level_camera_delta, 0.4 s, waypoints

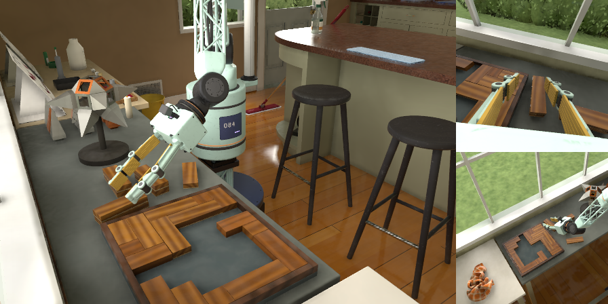R -262 489 815, -61 55 -56, -67 1 74, 75. Base. Camera 581, -1 44 90, 100 2 0

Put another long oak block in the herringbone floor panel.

R480511519500499501489 B500500500
